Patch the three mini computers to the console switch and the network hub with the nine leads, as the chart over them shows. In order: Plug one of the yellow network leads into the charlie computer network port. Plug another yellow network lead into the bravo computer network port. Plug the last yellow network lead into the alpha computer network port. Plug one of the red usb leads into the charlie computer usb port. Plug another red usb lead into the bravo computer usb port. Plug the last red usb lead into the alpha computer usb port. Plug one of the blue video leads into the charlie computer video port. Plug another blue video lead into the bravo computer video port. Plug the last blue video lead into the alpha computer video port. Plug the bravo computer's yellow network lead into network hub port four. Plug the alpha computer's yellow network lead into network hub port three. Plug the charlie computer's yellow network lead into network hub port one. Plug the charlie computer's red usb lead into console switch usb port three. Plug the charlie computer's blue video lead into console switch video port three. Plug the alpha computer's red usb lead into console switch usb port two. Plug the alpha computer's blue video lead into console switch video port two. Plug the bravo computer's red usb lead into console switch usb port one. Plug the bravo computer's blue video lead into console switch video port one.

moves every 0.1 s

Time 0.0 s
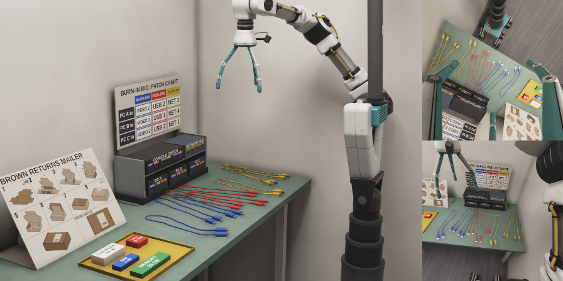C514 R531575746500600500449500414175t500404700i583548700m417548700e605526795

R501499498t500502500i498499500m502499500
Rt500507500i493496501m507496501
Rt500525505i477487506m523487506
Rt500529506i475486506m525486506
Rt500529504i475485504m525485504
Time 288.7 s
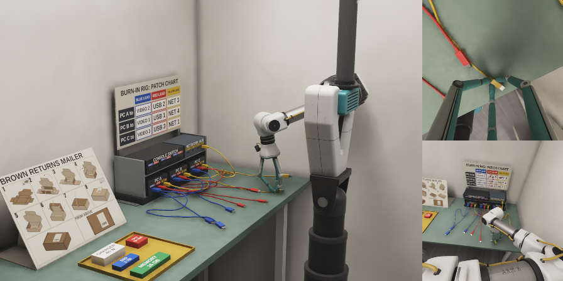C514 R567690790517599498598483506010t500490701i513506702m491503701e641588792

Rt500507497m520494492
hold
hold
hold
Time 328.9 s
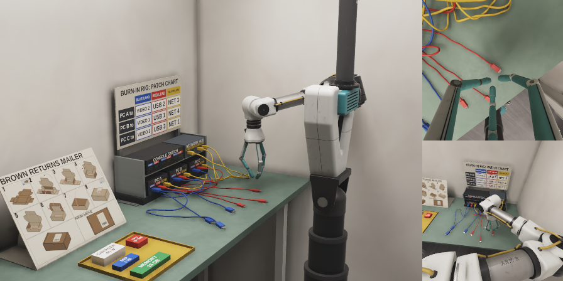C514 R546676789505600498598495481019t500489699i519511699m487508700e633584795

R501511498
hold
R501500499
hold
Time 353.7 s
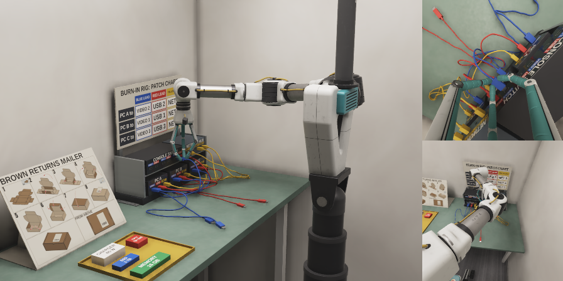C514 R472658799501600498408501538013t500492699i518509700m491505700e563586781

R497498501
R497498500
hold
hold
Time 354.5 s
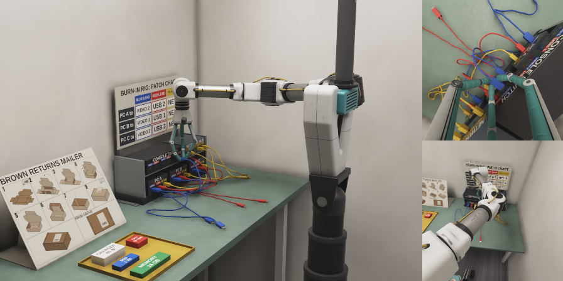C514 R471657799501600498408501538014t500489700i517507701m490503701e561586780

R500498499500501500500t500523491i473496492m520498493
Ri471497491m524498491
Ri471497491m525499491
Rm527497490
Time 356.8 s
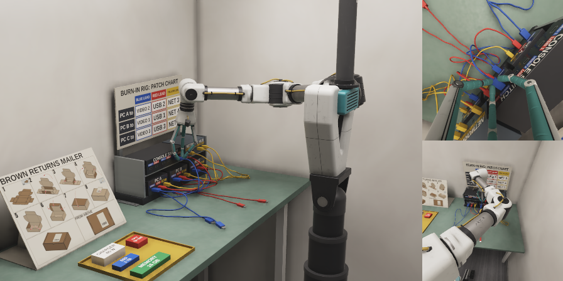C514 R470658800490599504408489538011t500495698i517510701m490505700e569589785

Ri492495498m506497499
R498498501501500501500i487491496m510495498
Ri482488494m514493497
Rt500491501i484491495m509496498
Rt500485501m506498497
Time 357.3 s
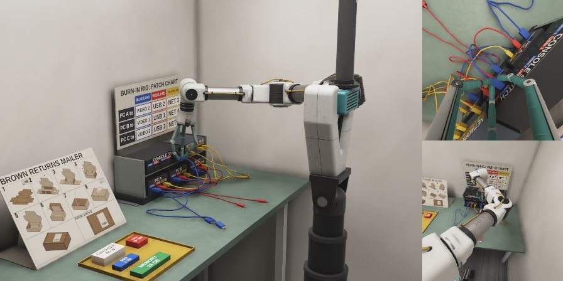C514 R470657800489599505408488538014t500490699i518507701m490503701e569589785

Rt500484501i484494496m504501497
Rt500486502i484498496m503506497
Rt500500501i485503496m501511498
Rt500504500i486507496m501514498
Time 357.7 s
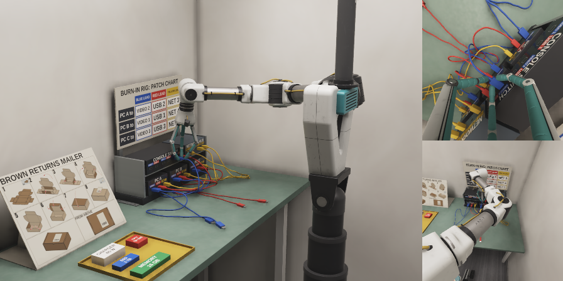C514 R469658800489599505408488538020t500483699i517507701m488506699e569589785

hold
R500498500
Rt500502501i501500501m501495504
Ri502500501m506489502
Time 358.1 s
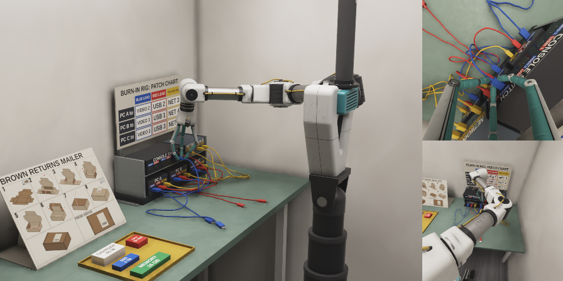C514 R470657800489599505408488538020t500486700i519509701m488508700e570589785

Ri502500502m505487502
Ri499501501m501497501
Ri496501500m498505500
Ri493501498m495513499
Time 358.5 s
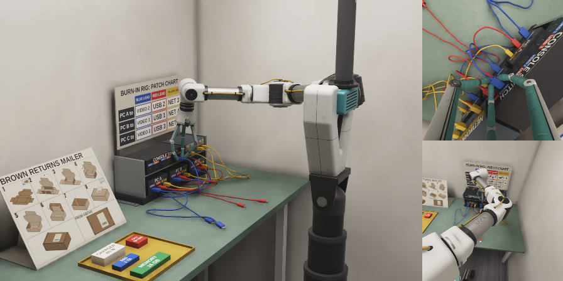C514 R469657801489599505408488538018t500488700i520510703m489503701e569589785

Ri492500496m496515497
Ri491499495m498505499
R502495498m499502501
R505489497i492496497m499500503
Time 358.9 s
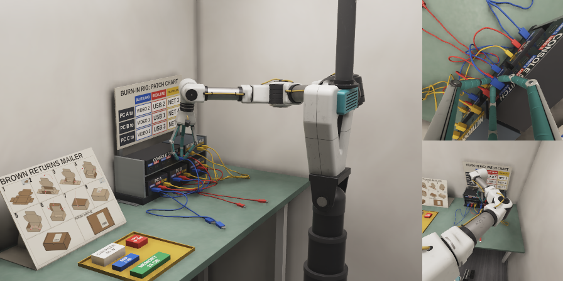C514 R470657800489599505408488538019t500489700i518511700m487508700e570589785

R512479493i492495499m500499504e513489508
R522466487500499500500i492494500m501497502e522484513
R533461479500490500500i498496502m501498499e529486516
R540466470500475499500i506502501m501500497e535491516
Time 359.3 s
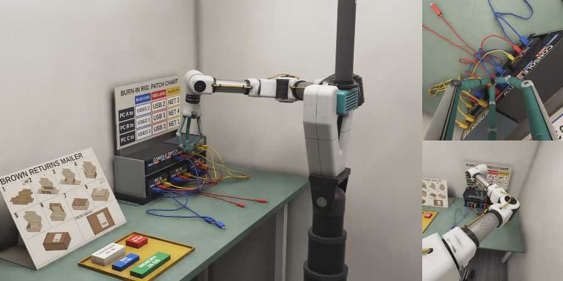C514 R477647796488599505406487532013t500488700i511506700m488506702e576584789

R542477465500461498500i507504500e538492515
R540489464500453498500t500501499i506505499m499501498
R536498465500449497500t500501499m499501499
R533504466500448497500t500501500i502501500
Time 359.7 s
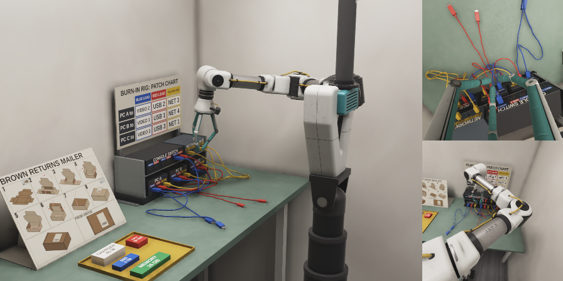C514 R491643784489599499403489478018t500489699i518511700m487507699e589582793

R531507466500447497500
R531509466500448498500i501500500
R531511467500448498500
R530513467501448498500e517503503
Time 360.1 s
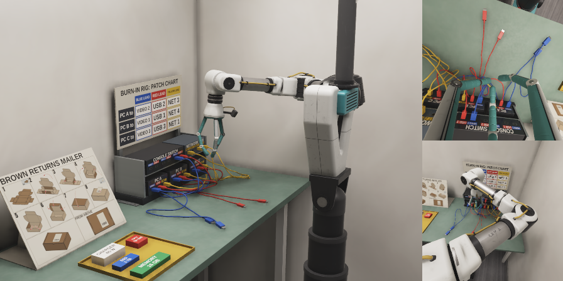C514 R502647772493600494434491426019t500489699i519511700m487508699e595584795

R530515467501447499500e514503502
R529517467501447499500e514503502
R529518468501448499500
R528520469501448499500
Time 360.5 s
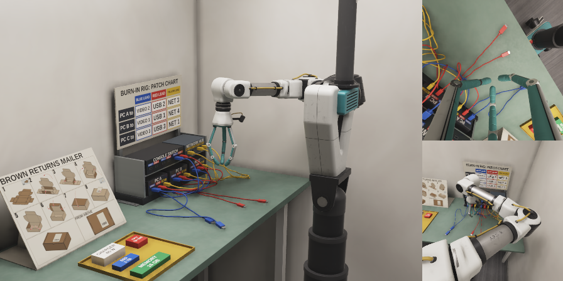C514 R512653761498600493490493401019t500489699i519511700m487508699e600585795

R527523470502448500500
R526526471502448500500
R524529472502448500500
R522533474501448500500
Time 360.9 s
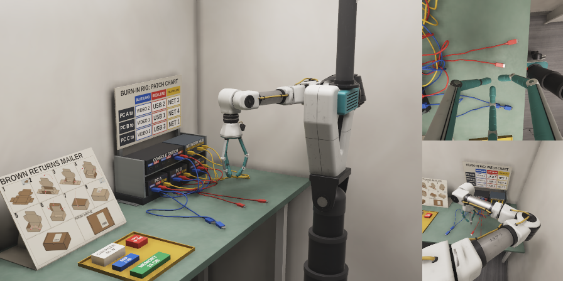C514 R521663752502600496550495413019t500489699i519511700m487508699e602589795

R519537477501454500500e505514498
R515540482500464501500e506513498
R511536487500476501500
R506527493
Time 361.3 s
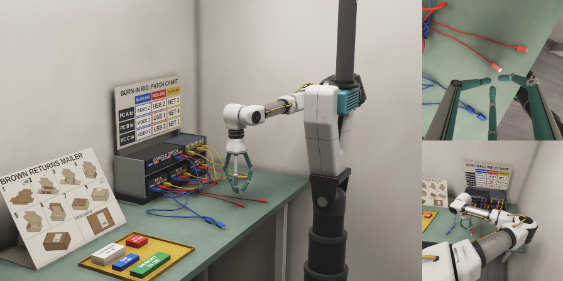C514 R526676747503600497580496441019t500490699i519511700m487508699e603594794

R503517496500495500500
hold
hold
hold
hold
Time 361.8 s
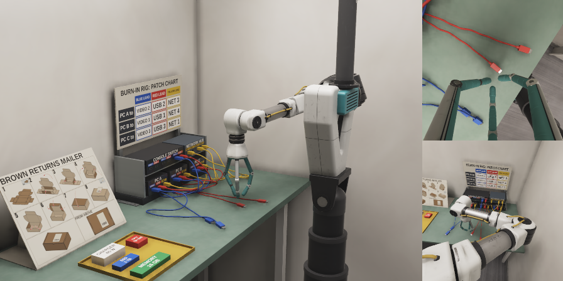C514 R526679746503600497582496442019t500490699i519511700m487508699e603596794

R500501504
R500503509
R501508515500499500500
R501513517
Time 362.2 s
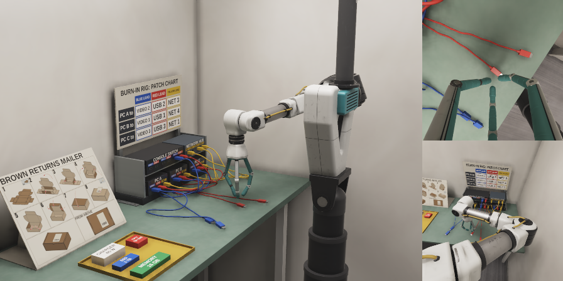C514 R526681750503600497582495443019t500490699i519511700m487508699e604596794

R501518515501498500500
R500521512
R500520506
R501518502
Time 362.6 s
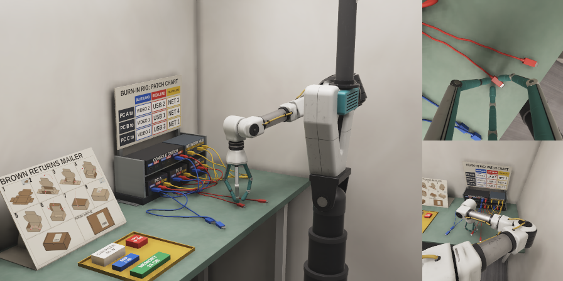C514 R526688754503600497583496444019t500490699i519511700m487508699e605598794

R501513500
R500508499
hold
R500501498
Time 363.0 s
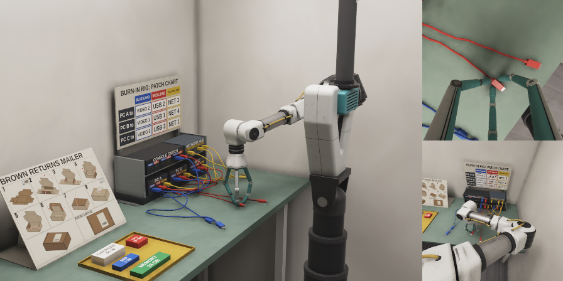C514 R526691754503600497583496444019t500490699i519511700m487508699e605599793

Rt500499500
hold
hold
Rt500502500i490495500m507495500
hold
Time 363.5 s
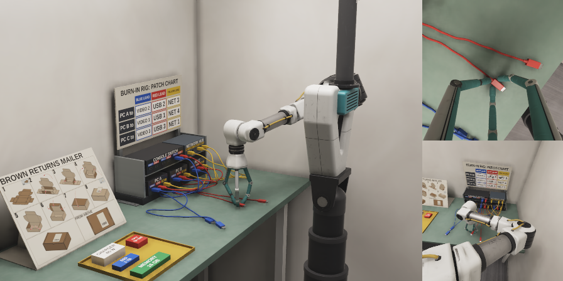C514 R526691754503600498583496444014t500490699i515509700m489506700e605599793

hold
Rt500501500i489494498m509496499
Ri485492496m514495497
Ri480490494m518494495
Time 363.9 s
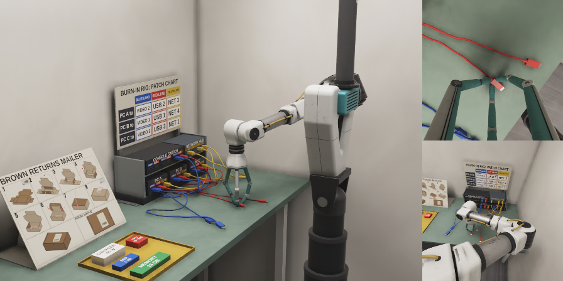C514 R526691754503600497583496444012t500489700i514507701m490503701e605599793

Rt500503500i478489492m521494493
Rt500505499i476490490m524495490
Rt500507498i475491490m524497490
Rt500509497i474492490m525499490
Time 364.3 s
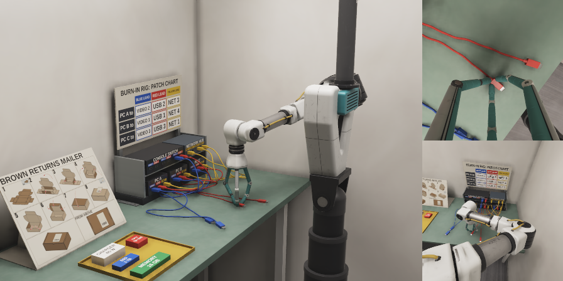C514 R526691754503600497583496444010t500490700i514506701m491503701e605599793

hold
hold
hold
R500495499
R500488499
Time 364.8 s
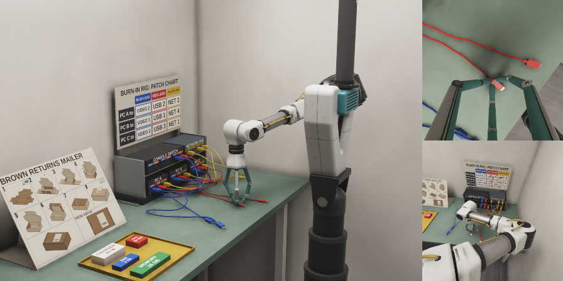C514 R526691754503600498583496444010t500492700i514507701m491504701e605599793

R497475501500502501500
R494464502500505500500
R489457505500516500500
R484456507500528500500
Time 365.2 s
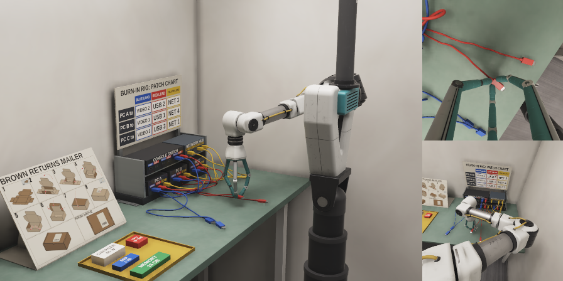C514 R524681755503600497579496439010t500492700i514508701m491504701e605595794

R482460509500538500500
R482465509500543500500e494487502
R481470509500545500500
R480472510500546500500
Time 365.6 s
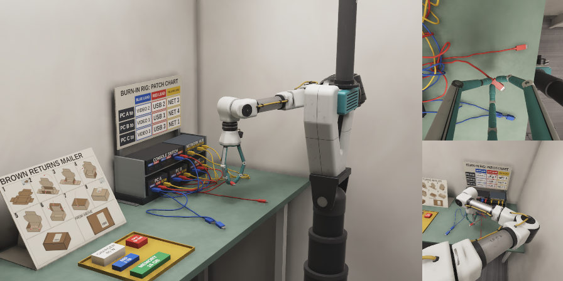C514 R518669759501600496542496409010t500492700i514508701m491504701e603591795

R479475510500545500500
R478476510500545500500
R478477511501545500500
R476478511501545500500
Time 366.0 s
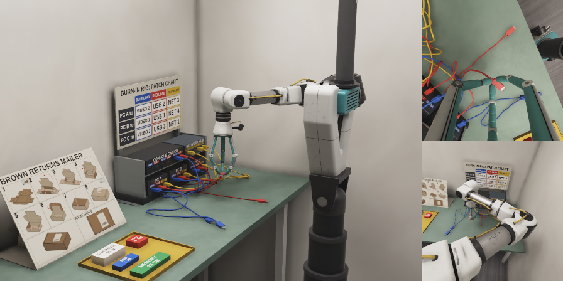C514 R510661763499600496489496401010t500492700i514507701m491504701e598590794

R476480512501545500500e484494498
R474481512500545500500e484493498
R474483513500545500500
R473485513501545500500
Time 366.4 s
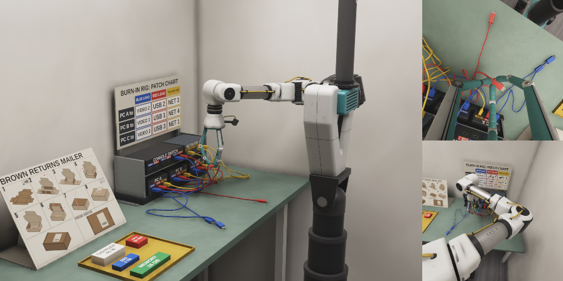C514 R501654768498600497440497420010t500492700i514507701m491504701e592588794

R472487513501544500500
R471489513501544501500
R471492514501545501500
R471496515501545500500
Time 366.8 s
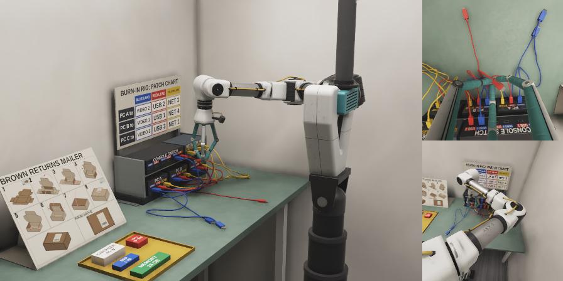C514 R491651773497600500408497462010t500492700i514508701m491504701e583587791

R470500515500546500500e474500490
R468504516500545500500
R466508518500541500500
R464512519501534500500
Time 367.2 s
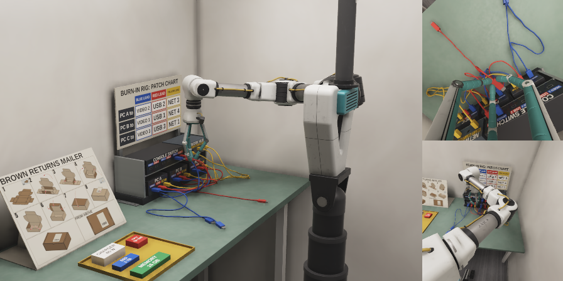C514 R480652779498600501401498514010t500492700i514508701m491504701e573588787

R465513519501522500500
R468513517501511501500
R476508513501504501500
R485504508
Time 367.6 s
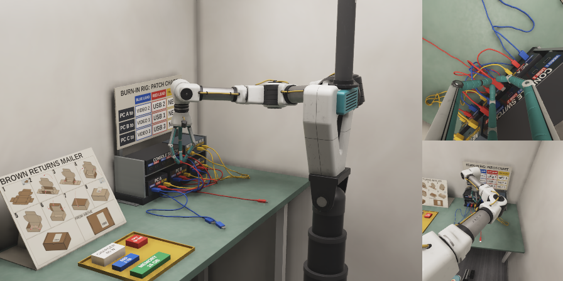C514 R469657786499600501406498533010t500492700i514508701m491504701e563589781

R492501503
hold
R500499499
hold
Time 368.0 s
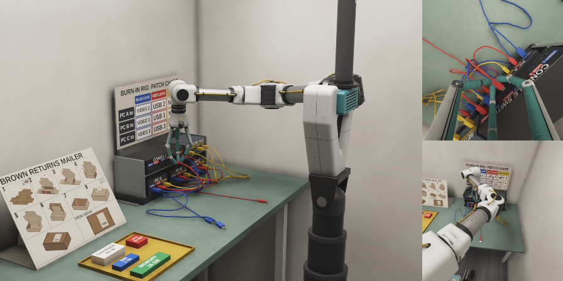C514 R467658787498600502406498533010t500492700i514508701m491504701e561589779

hold
hold
R500498500499501500500
R499498501497502499500
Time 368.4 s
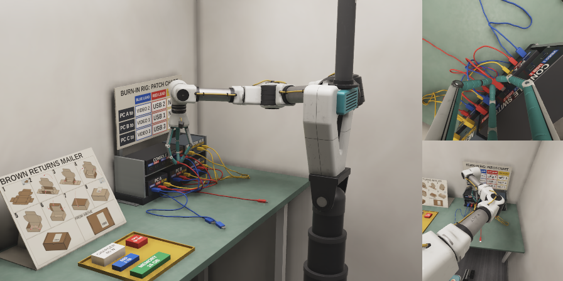C514 R467658787498600501406498534010t500492700i514508701m491504701e561589780

R498497501496502498500
R497497501496502498500
R496498501
R496498501
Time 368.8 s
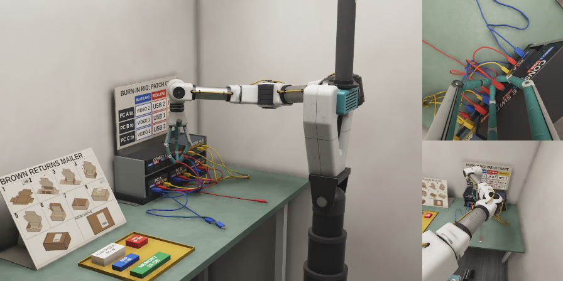C514 R466657788500600497407501536010t500492700i514508701m491504701e558588778

R496499501
R496498501
R497498501
R498498500
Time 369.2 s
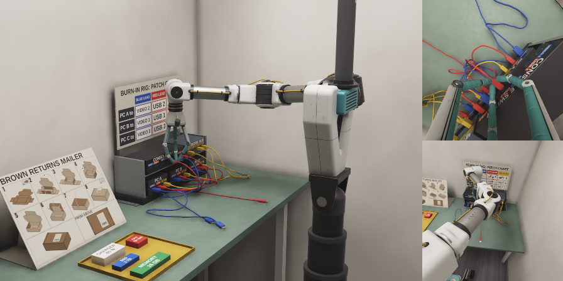C514 R465657789500600497407501536010t500492700i514507701m491504701e556588776

R499498500t500499500i492497497m506498498
Ri488495495m508497496
Ri483494493m511497495
Rt500503499i479495492m515497493
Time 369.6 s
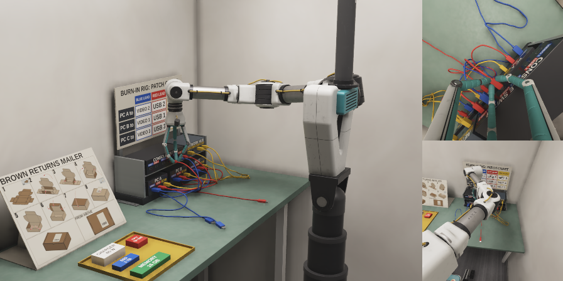C514 R464657789500600497407501536011t500489700i514506700m490503700e556588776

Rt500505499i476495491m518498493
Rt500508498i473495490m522499492
Rt500523491i472497490m525499491
Ri472498490m527500491
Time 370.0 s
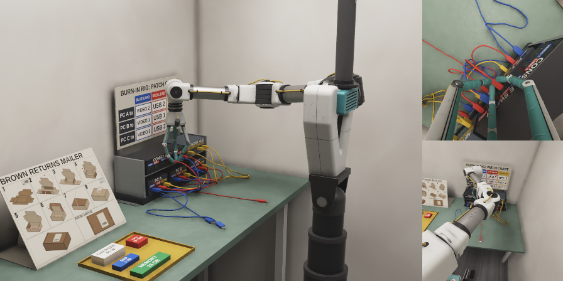C514 R464657789500600497407501536009t500493699i514509700m491505700e556588776

Rm527501492
hold
Ri474493491
Ri475491491m527496490
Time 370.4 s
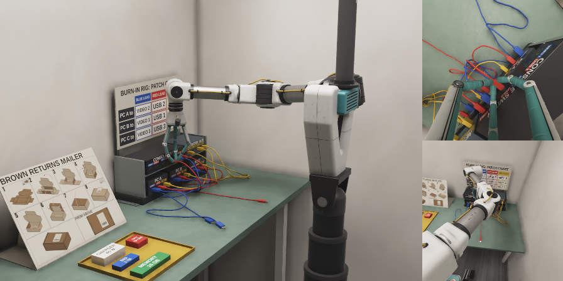C514 R465657788500600497407501536009t500495698i514511701m491507701e556588776

hold
hold
hold
R496500501505500507500
R495500501508500512500e526506517
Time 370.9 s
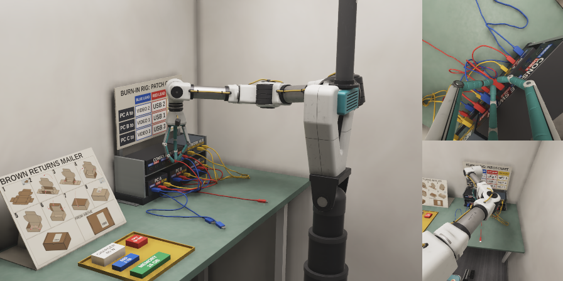C514 R465657789499600498407500536009t500495698i514510701m491507701e557588777

R494500502509500515500e529507519
R492498503507500513500
R489498503i494496499m503497499
R489498503i489495498m505495498
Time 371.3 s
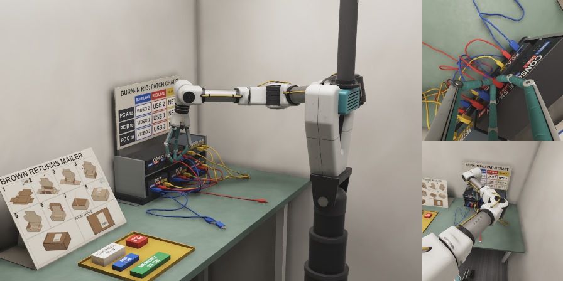C514 R463657790486599506408484535010t500493698i515507701m492505701e565590782

Ri483494496m507493497
Ri478494493m511494495
R495497501i474495491m515496494
R497498500i472497490m518498493
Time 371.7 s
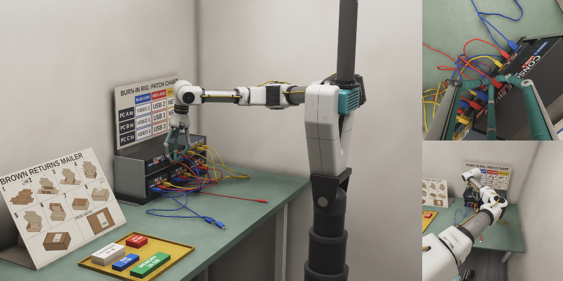C514 R462657790485599507408484535010t500491699i514505701m491501700e565590782

R499498499
R500498499
R500498499
Ri495498498m505500499
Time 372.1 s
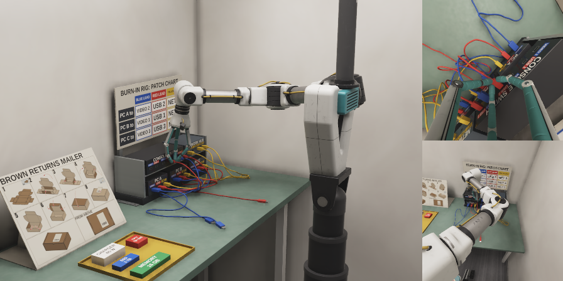C514 R463658789485599507408483535009t500493698i513508701m491504700e566591783

Ri492495495m508499498
Ri488493494m512498497
Ri484491493m515496496
Rt500497500i496498496m509499497
Rt500495500i502501496m507500497
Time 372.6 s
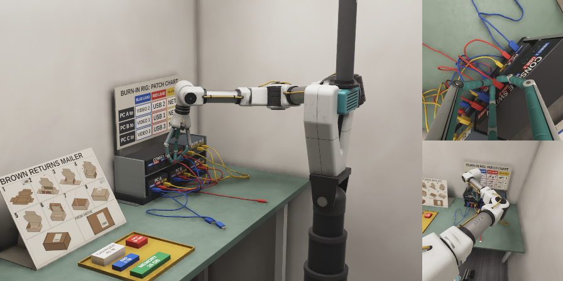C514 R463658789484599507408483535010t500493698i515508700m491505701e567591783

Rt500494500i507505497m505502497
Ri510509500m502504498
Rt500501500i508506503m500507499
Rt500505500i501501503m498508501
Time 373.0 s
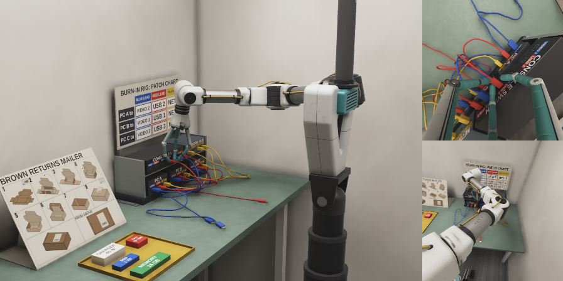C514 R463657790484598507408483535022t500488698i525515698m490505699e566591783

hold
hold
hold
hold
R502492497
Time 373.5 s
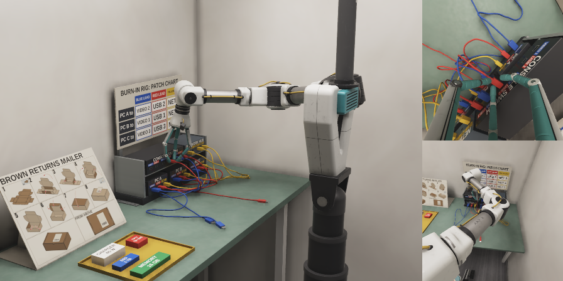C514 R463657790484598507408482535020t500491699i522514700m489508700e567591783

R507485494
R515472488
R525463481500497500500t500499500i499498500m499495501
R531464469500488500500t500497501m498495500
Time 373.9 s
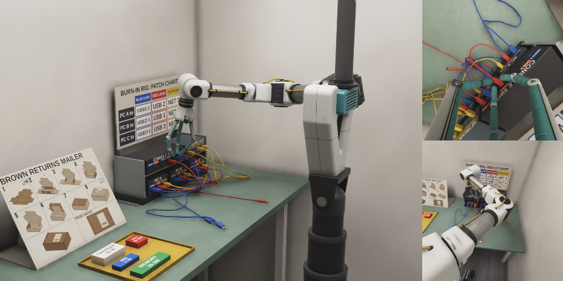C514 R468648786483598507408482534019t500492698i522513700m488509701e571588785

R525476472500487499500t500497501
Rt500498501m499500499
R504497493i500500499
Rt500499500
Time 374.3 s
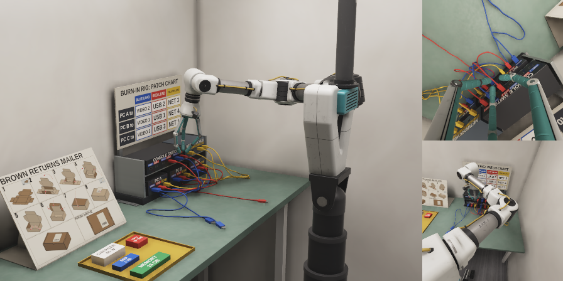C514 R473645780483598505404483524020t500490700i521512700m487507700e575587788

hold
hold
R496501506500504500500
R490505515500510501500
